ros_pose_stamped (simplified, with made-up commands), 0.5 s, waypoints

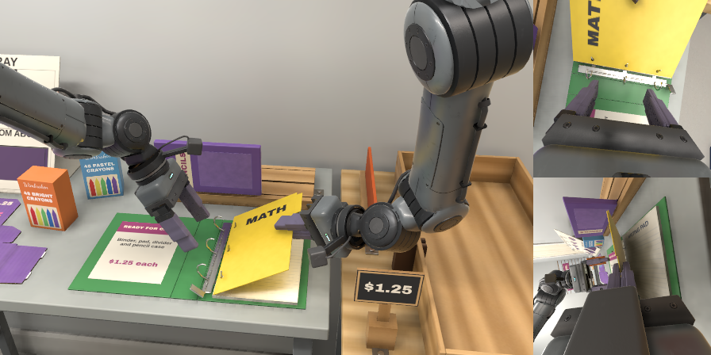R 224 -196 851, 59 70 -40, -7 -45 -89, 5. L 238 -34 840, -7 -49 -87, -99 14 0, 80. Base. Camera -509 -149 1386, 86 -2 -51, -2 -100 0
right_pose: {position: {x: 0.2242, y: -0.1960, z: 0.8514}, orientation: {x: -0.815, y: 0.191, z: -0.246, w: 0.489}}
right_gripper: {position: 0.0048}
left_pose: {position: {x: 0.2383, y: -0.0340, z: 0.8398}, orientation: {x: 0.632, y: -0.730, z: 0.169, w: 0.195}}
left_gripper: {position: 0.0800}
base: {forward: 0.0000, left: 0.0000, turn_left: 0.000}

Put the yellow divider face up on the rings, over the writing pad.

right_pose: {position: {x: 0.2238, y: -0.1954, z: 0.8514}, orientation: {x: -0.815, y: 0.191, z: -0.246, w: 0.490}}
right_gripper: {position: 0.0279}
left_pose: {position: {x: 0.2383, y: -0.0336, z: 0.8399}, orientation: {x: 0.633, y: -0.730, z: 0.169, w: 0.195}}
base: {forward: 0.0000, left: -0.0001, turn_left: 0.000}
